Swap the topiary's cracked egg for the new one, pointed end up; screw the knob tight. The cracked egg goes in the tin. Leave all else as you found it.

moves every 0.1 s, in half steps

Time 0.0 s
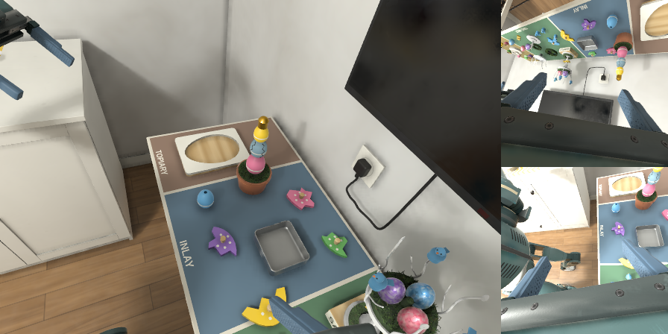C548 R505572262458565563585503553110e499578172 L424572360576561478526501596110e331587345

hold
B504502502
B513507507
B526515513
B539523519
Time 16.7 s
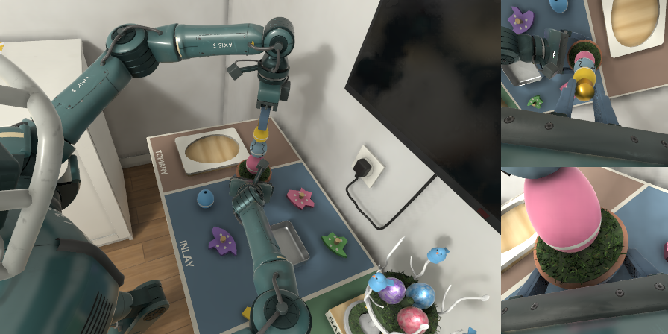C548 R526666389514558581599500483095e526612274 L525611389500600500503500600026e451572392

L501498502502388499500
L501498502502386499500
L500498500502386499500
L500498500503388501500e498482490
L500498500503388501500
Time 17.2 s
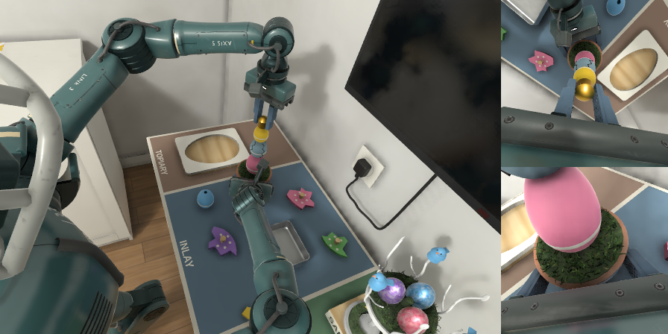C548 R526666389514558581599500483095e526612274 L525611389501600500417501556026e451569391

L500498500502388499500
L500498500500388500500
L500498500500388500500
L500498500500386500500
L500498500500386500500e499482487
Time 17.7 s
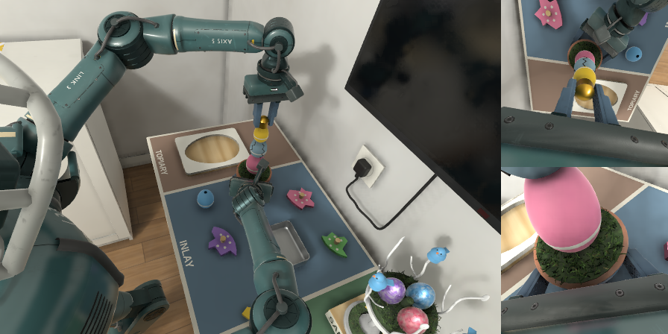C548 R526666389514558581599500483095e526612274 L525611389500600501408501461026e450566390

L500498500500388500500
L502498499500416500500
L502498499500458500500
hold
L500498500
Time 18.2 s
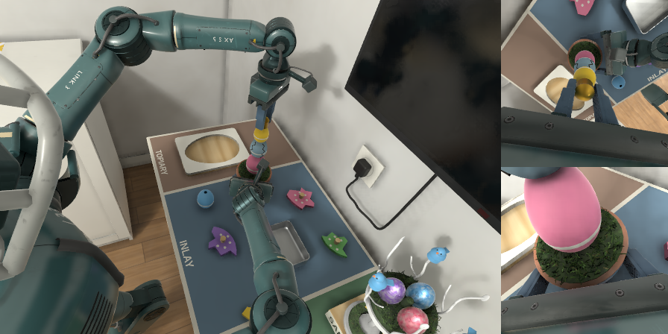C548 R527666389514558581599501483095e526612274 L525611389500600501445500416026e450563388

L500498500499500498511
hold
hold
hold
hold
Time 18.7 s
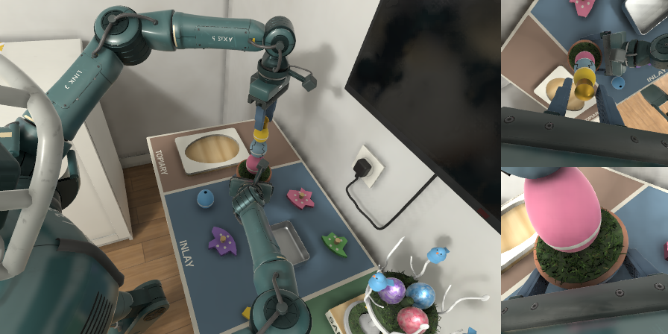C548 R526666389514558581599500483095e526612274 L525610389501600500445500416037e450563388

L500502500501528502500
L500500500501572502500
L500500500500602500500
L498500501500610500500
L498502501500612500500
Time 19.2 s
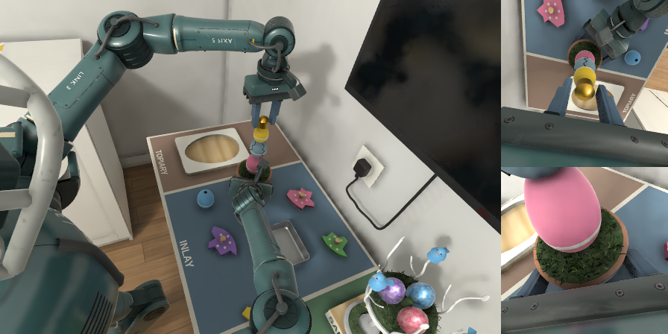C548 R526666389514558581599500483095e526612274 L525611389500600500404500473037e450566389

L500500500501614502500
L500500500501612502500
L500500500500612500500e502506504
L500500500500612500500
L500500500500612500500
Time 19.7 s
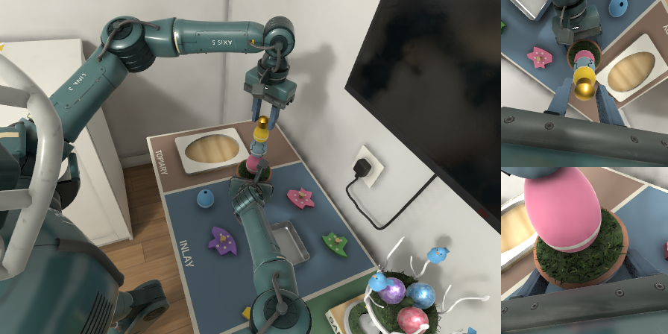C548 R526666389514558581599500483095e526612274 L525610389500600501425500567037e451568391

L500502500501612502500
L500500500501612502500
L500500500500612500500
L500500500498612501500
L500500500500614500500
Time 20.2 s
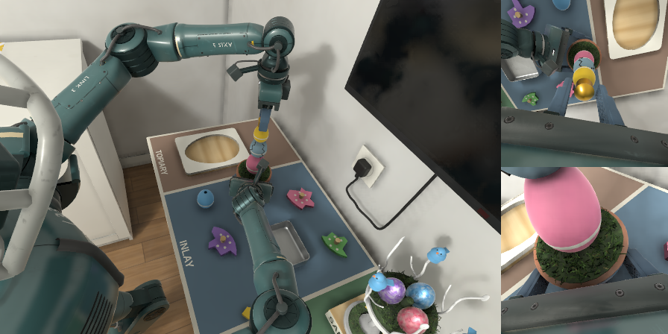C548 R526666389514558581599500483095e526612274 L525611389500600500516500599037e451572392

L500500500501614502500e503504501
L500500500501612502500
L500500500500612500500
L500502500498612501500
L500502500498612501500
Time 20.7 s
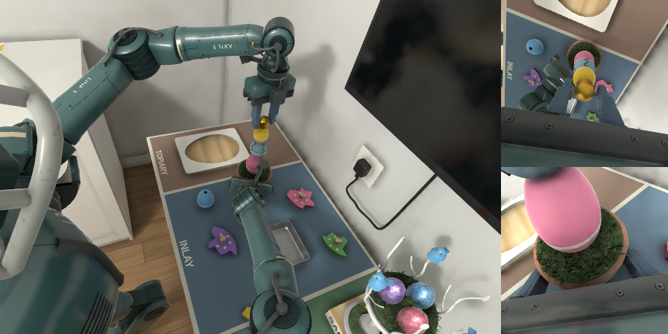C548 R526666389514558581599500483095e526612274 L525611389500600500592500540037e452574393

L500500500501612502500
L500500500500612500500
L500500500500612500500e500502500
L500500500500612500500
L500498500501614502500
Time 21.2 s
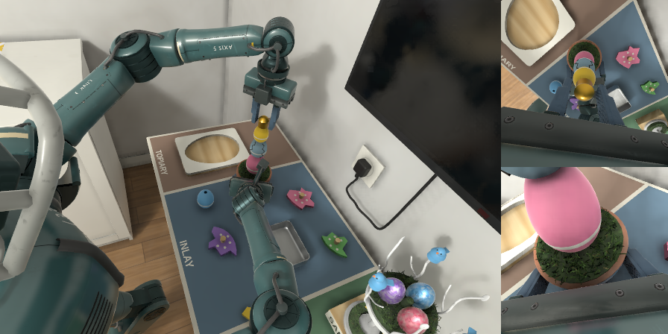C548 R526666389514558581599500483095e526612274 L525611389501600501583500444037e452576393

L500500500501612502500
L500500500500584500500
L500500500500542500500
hold
hold
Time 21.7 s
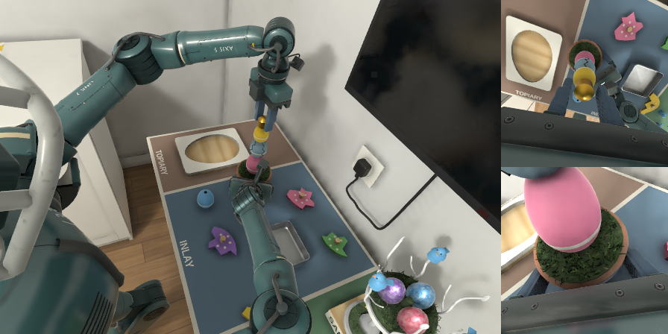C548 R526666389514558581599500483095e526612274 L525611389500600501547501412037e453577394

L500500500500500500463
hold
hold
hold
L500500500500498500500
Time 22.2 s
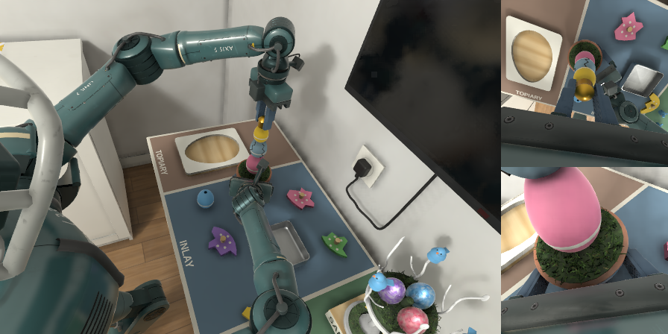C548 R526666389514558581599500483095e526612274 L525611389500600501547501412026e453577394

L500500500500472500500
L500500500500428500500
L500500500500398500500
L500500500499390498500e493486499
L500500500499388498500
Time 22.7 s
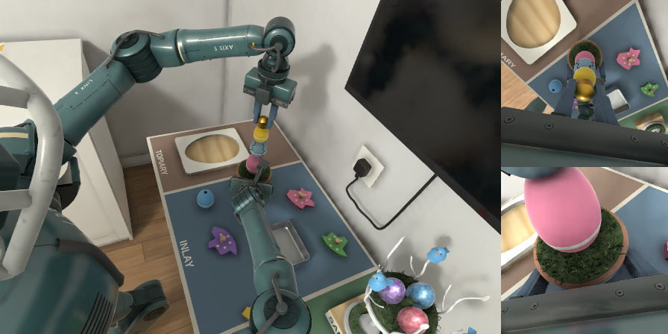C548 R526666389514558581599500483095e526612274 L525611389500600500593500465026e453576393

L500500500499388498500
L502500499501388497500
L502500499501388497500
L502500499501386497500
L502500499501386497500
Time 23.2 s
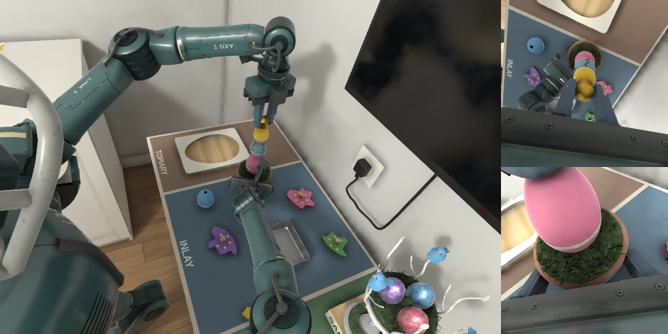C548 R526666389514558581599500483095e526612274 L525610389499600500580500560026e452574393

L502500499501388497500
L502500499501388497500e495488498
L500500500501388497500
L500500500502388499500
L501500502502388499500
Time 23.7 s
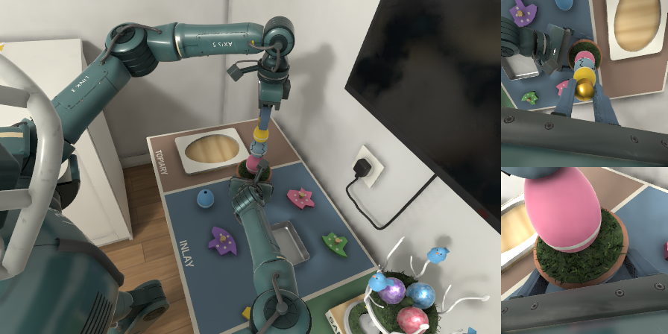C548 R527666389514558581599500483095e526612274 L525610389500600499493501600026e451572392

L501500502502386499500e495482493
L500500500502386499500
L502498499503388501500
L500498500503388501500
L500498500502388499500
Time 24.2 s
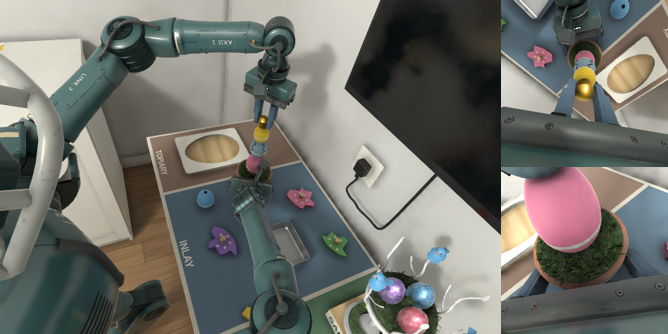C548 R527666389514558581599501483095e526612274 L525610388501600500412500548026e451568391

L501498502500388500500
L501498502500388500500
L500498500500386500500
L500498500500386500500e498482490
L500498500500388500500
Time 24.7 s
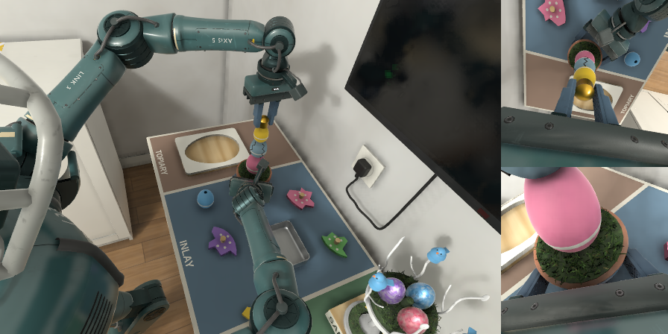C548 R526666389514558581599500483095e526612274 L525611389500600500412500452026e450565389

L500498500500388500500
L500498500500416500500
L500498500500458500500
hold
hold
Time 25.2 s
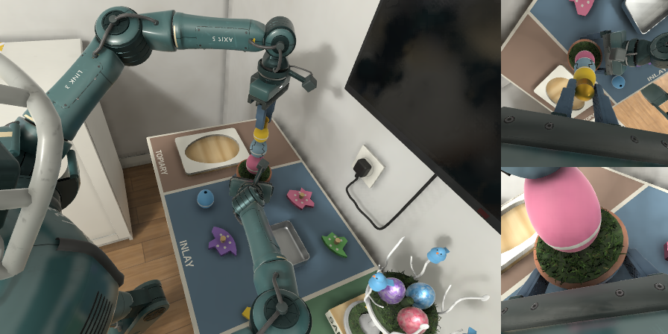C548 R526666389514558581599500483095e526612274 L525611389500600500445500417026e450563388

L500498500500500500511
hold
hold
hold
hold
L500500500500528500500
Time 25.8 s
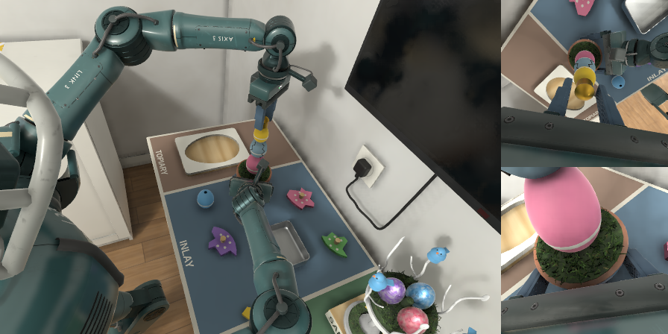C548 R526666389514558581599500483095e526612274 L525610389500600500445500416037e450563388

L500500500500570500500
L500502500500602500500
L500502500500612500500
L500502500501612502500
L500500500501612502500
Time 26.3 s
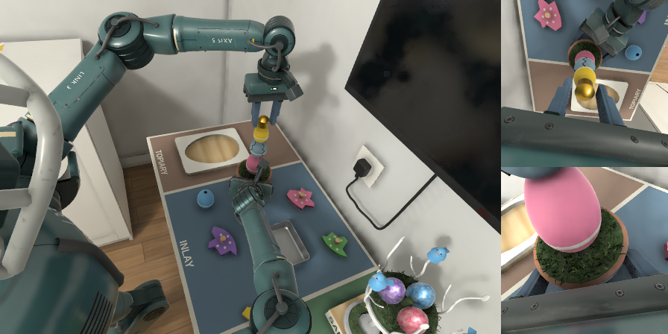C548 R526666389514558581599500483095e526612274 L525610389500600501401500483037e451567390

L500500500500612500500e502508504
L498500501500612500500
L498500501500612500500
L500500500501612502500
L500500500501612502500
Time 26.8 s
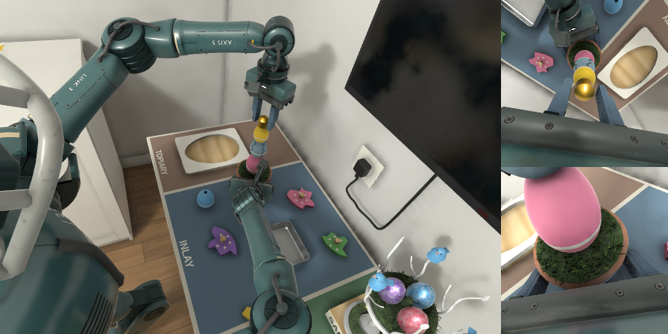C548 R526666389514558581599500483095e526612274 L525610389500600501432500574037e451569391

L500500500500612500500
L500502500498612501500
L500500500500614500500e501502502
L502500499501614502500
L500500500500612500500
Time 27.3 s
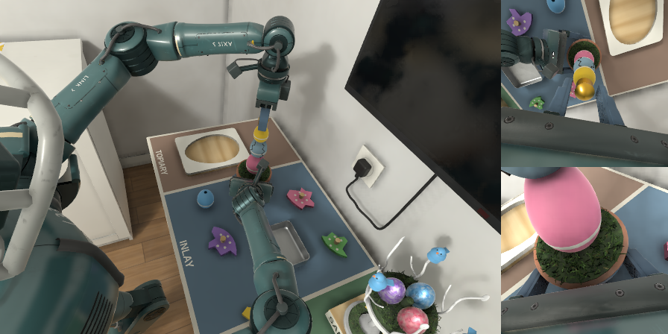C548 R526666389514558581599500483095e526612274 L525610389500600501526499597037e451571392

L500502500500612500500
L500500500500612500500
L500498500501612502500
L500500500501612502500
L500502500500612500500
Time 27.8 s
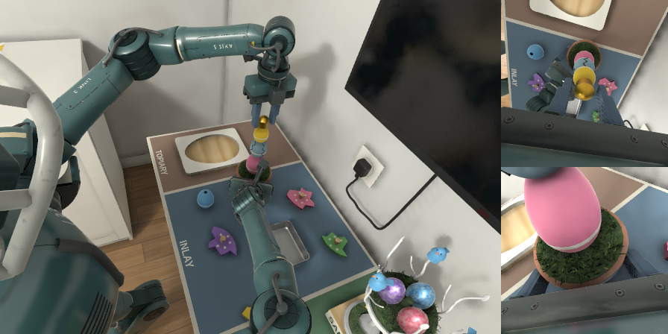C548 R526666389514558581599500483095e526612274 L525610389500600501595499530037e452574393

L500500500498612501500
L498500501501612502500
L500500500501612502500e502502499
L500500500500614500500
L500500500498612501500
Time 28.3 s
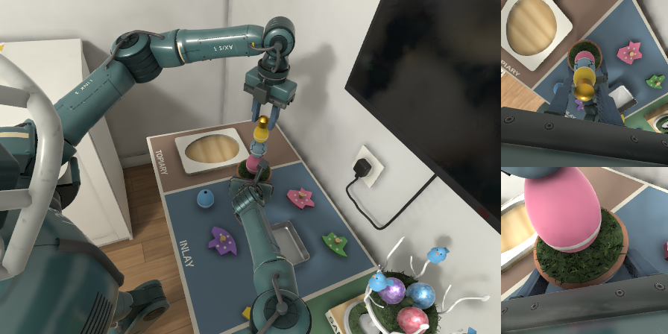C548 R526666389514558581599500483095e526612274 L525610389501600501577500436037e453576394

L500500500500584500500
L500500500500542500500
hold
hold
L500500500500498500463
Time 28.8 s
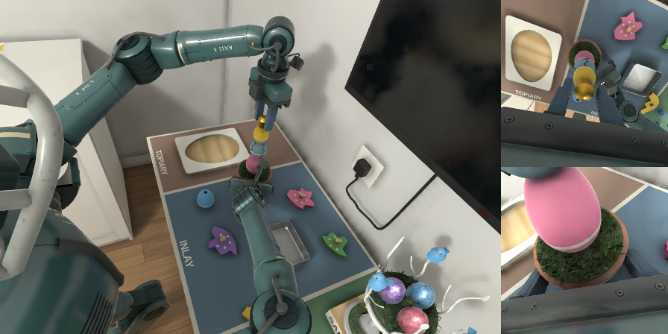C548 R526666389514558581599500483095e526612274 L525610389501600500547500412037e453577394

hold
hold
hold
hold
L500500500500472500500
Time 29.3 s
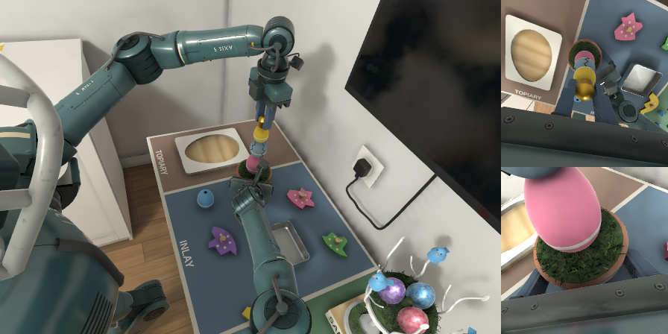C548 R526666389514558581599500483095e526612274 L525610389501600500548500412026e453577394

L500500500500430500500
L500500500500400500500
L500500500500390500500e498488496
L500500500500388500500
L500500500500386500500
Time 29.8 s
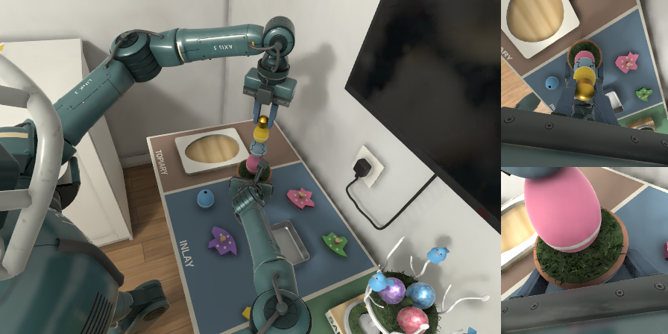C548 R526666389514558581599500483095e526612274 L525610389500600500597500474026e452575393

L500500500500386500500
L500500500502388499500
L500500500502388499500
L500500500500388500500e496486495
L500500500499388498500
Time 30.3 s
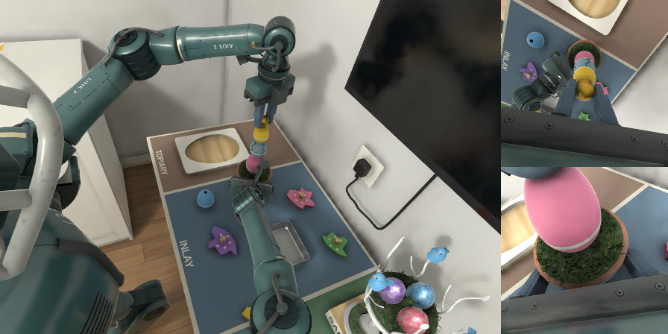C548 R526666389514558581599500483095e526612274 L525610389500600500574500567026e452573393

L500500500501388497500
L500500500502386499500
L500500500502386499500
L500498500502388499500
L500498500502388499500e496486495
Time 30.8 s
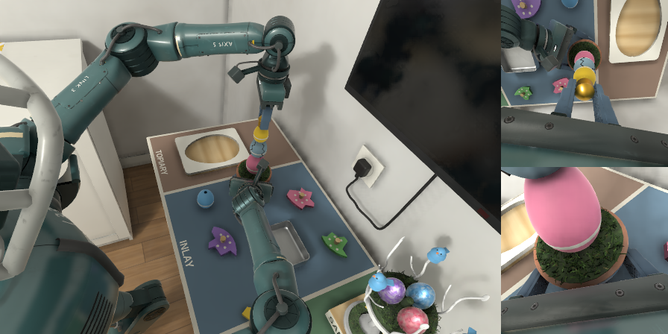C548 R526666389514558581599500483095e526612274 L525610389500600500483500599026e452571392

L501498502502388499500
L500498500502388499500
L500498500502388499500
L500498500502388499500e499484492
L500498500500386500500
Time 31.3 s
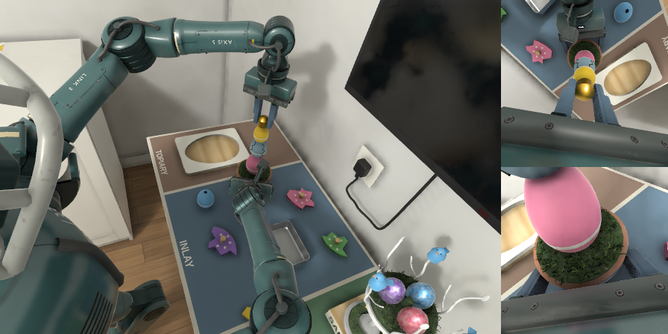C548 R526666389514558581599500483095e526612274 L525610389500600500408500539026e451568391

L500498500500386500500
L500498500500388500500
L500498500500388500500
L502496499499388498500e498482490
L500496500499388498500
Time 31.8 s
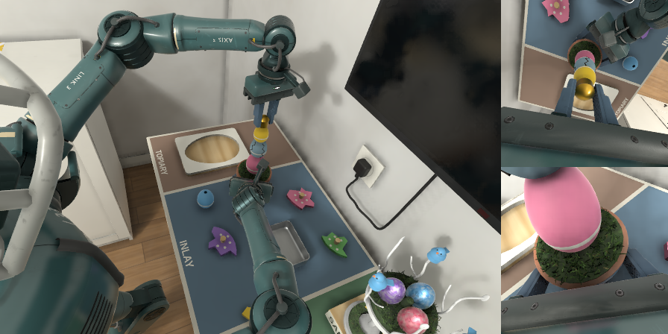C548 R526666389514558581599500483095e526612274 L525610389500600500418500443026e450565389

L500494500500416500500
L500496500500458500500
L500496500
hold
L500498500
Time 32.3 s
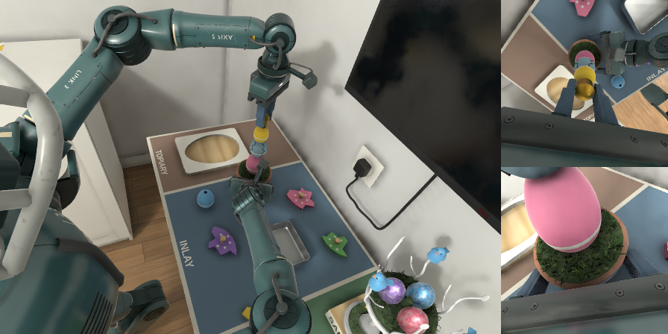C548 R526666389514558581599500483095e526612274 L525609389500600500445500417026e450563388

hold
hold
hold
R500500500500498500516
hold
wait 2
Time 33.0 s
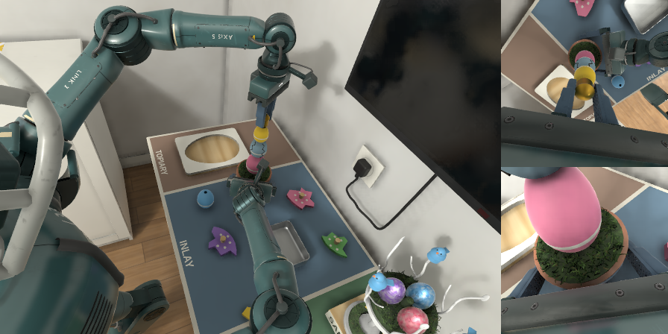C548 R526666389513558581599500484110e526611274 L525609389500600500445500417026e450563388

R499498498 L500496500
R497492484 L500484500
R494482466 L500470500
R494464446e533480451 L497464508499496492500
R492446440500502500500e533464446 L494468520497494484500
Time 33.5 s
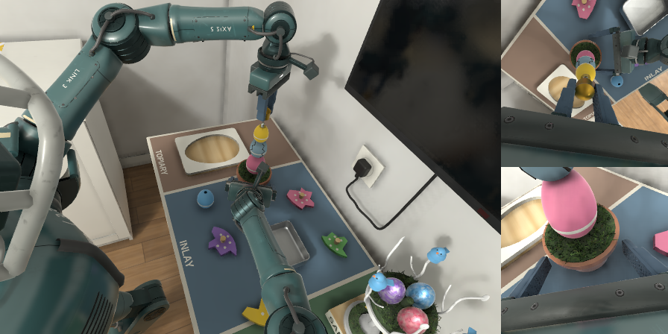C548 R525661381513557581599500484110e531610268 L525604390504600500446502416026e450562387

R492422447498504501500e529442451 L488480533495490474500
R492404462496506502500e516428467 L485488541494490470500
R496394486490510502500e498412494 L484492544493488468500
R498390510488514503500e481410521 L486490543492488466500
R499390522486516504500 L485490541492488466500
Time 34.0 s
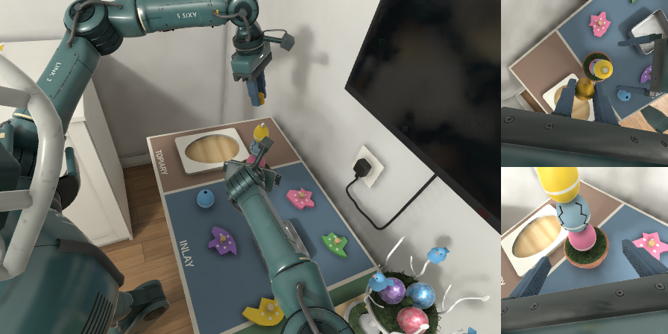C548 R524635376519562576597501475110e533591263 L521600400531595495456510411026e433564397

R500390524486516504500 L484490544492488466500
R499396522488516503500 L484490544492488466500
R497406519488514503500 L484488544492488466500
R499428513492510501500 L484488544495488467500
R500452509494506501500 L484490544493488468500
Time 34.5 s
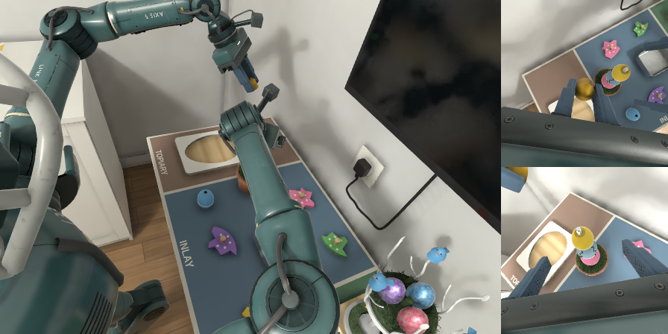C548 R523612381525570567593500464110e524577271 L517597411558581494470515406026e415572404

R502478506 L486490539494490472500
R499494503500502500500 L489492531495492478500
L494494516497496488500
R502500499
L500500500
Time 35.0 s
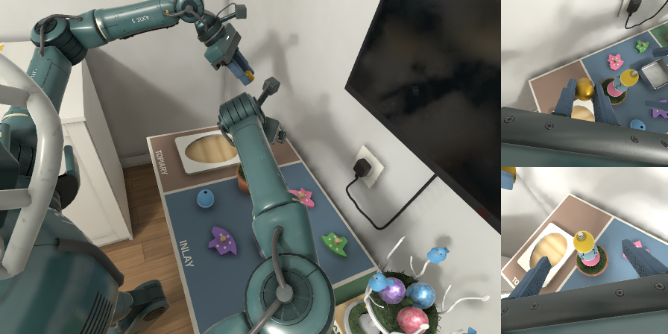C548 R523610382526570566593500463110e523575272 L515596417569572495477515404026e407578406

L502500499500500500500
R501502502500500500460
R504512514500500500460 L500500500
R508526525500500500460
R512536532500500500460
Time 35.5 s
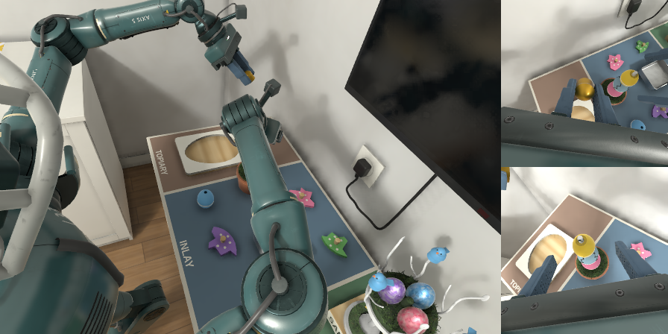C548 R525613385526571566593500463086e522577274 L516596417569572495477515404026e407578406

R512536532500500500462
R511532530
R510526524
R506514513
R502504504
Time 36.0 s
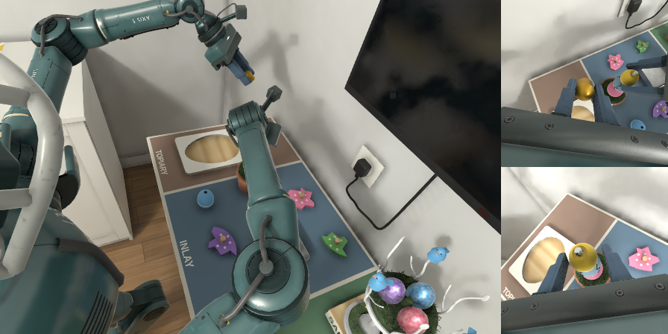C548 R527620391526570566593500463052e519583280 L516596417569572495477515404026e407578406

hold
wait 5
R500498500500500500496
hold
R500500500500500500496
R500500500500500500496
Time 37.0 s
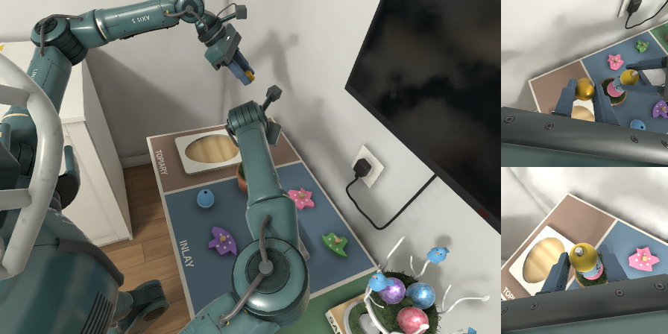C548 R527620391526570566593500463046e519583280 L516596417569572495477515404026e407578406

R500500500500500500496
R500500500500500500496
R500500500500500500496
R500500500500500500496
R500500500500500500496
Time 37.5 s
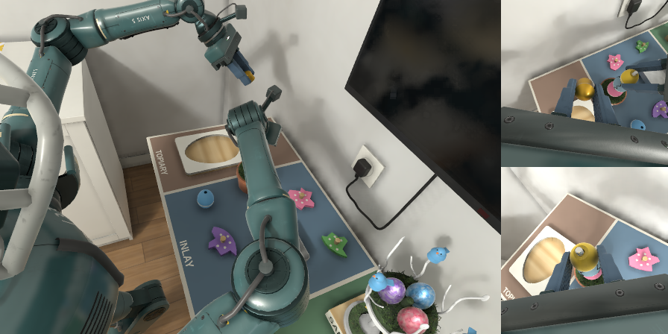C548 R527620391526570566593500463038e519583280 L516596417569572495477515404026e407578406

hold
R500496500500500500496
R500482500
R500462500
R500440500
R500428500
